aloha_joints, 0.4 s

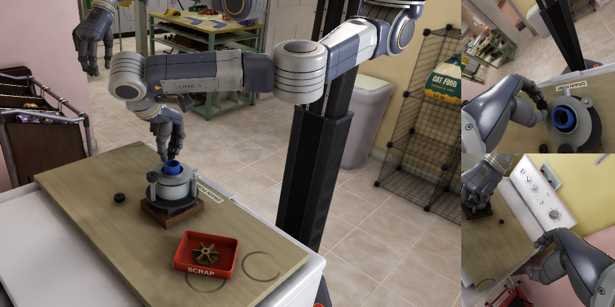R joints 80 93 -83 99 100 -60 -10, 484 -326 272, 0 0 -100, 88 47 0, 46, tips 15 17 124, 23 77 125, 6 77 125, -10 40 66, -22 39 59. L joints -5 81 -89 38 117 -98 -113, 476 -47 144, 0 0 -100, 92 40 0, 22, tips 16 -27 125, 24 -65 126, 7 -64 126, -10 -42 56, -22 -42 51. Torso joints 728. Base. Camera 913 550 567, -64 -59 -49, -71 70 7
[-0.085, 1.411, -1.554, 0.658, 2.046, -1.712, -1.974, 0.23, 0.016, -0.027, 0.125, 0.024, -0.065, 0.126, 0.007, -0.064, 0.126, -0.010, -0.042, 0.056, -0.022, -0.042, 0.051, 1.397, 1.623, -1.443, 1.732, 1.744, -1.045, -0.166, 0.47, 0.015, 0.017, 0.124, 0.023, 0.077, 0.125, 0.006, 0.077, 0.125, -0.010, 0.040, 0.066, -0.022, 0.039, 0.059, 0.728, 0.000, 0.000, 0.000]

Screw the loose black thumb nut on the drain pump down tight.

[0.287, 1.390, -1.604, 1.221, 1.960, -1.106, -1.054, 0.29, 0.016, -0.025, 0.125, 0.024, -0.068, 0.125, 0.007, -0.068, 0.126, -0.010, -0.041, 0.060, -0.022, -0.041, 0.053, 1.399, 1.621, -1.444, 1.730, 1.745, -1.045, -0.172, 0.48, 0.015, 0.016, 0.124, 0.023, 0.077, 0.125, 0.006, 0.078, 0.125, -0.010, 0.040, 0.066, -0.021, 0.039, 0.059, 0.729, 0.000, 0.000, 0.000]
